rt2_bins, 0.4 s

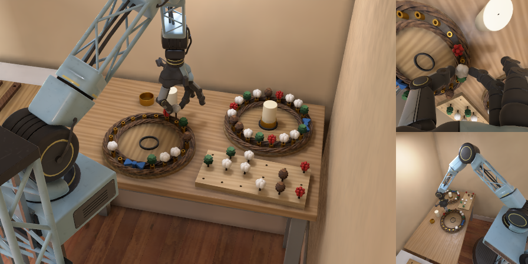R 732 126 107, -1 0 -100, 95 -30 -1, 26, tips 0 -26 175, 30 95 177, 0 24 177, -30 94 176. Base. Camera -499 -821 1271, 63 44 -64, 57 -82 1

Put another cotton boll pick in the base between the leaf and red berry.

0 128 129 125 128 128 128 235 128 128 128 128 128 128 128 128 128 128 128 128 128 128 128
